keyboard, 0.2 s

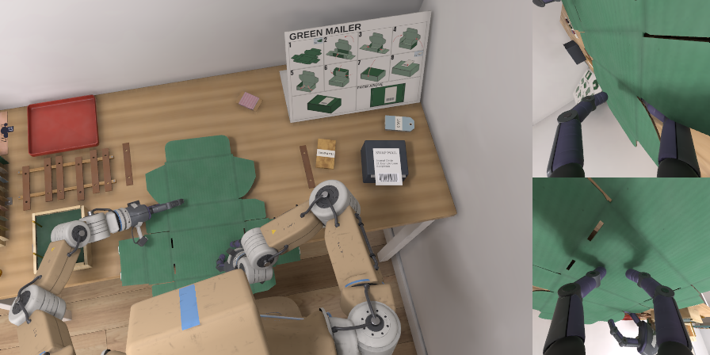R -109 1411 294, -37 87 34, -65 2 -76, 29, tips 0 -31 150, 0 14 146. L -259 1385 434, 78 46 43, -57 81 17, 38, tips 0 27 146, 0 -28 146. Base. Camera 1438, 0 94 35, 100 0 0

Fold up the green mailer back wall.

R> x22 thumb 0 15 -5 L> x1
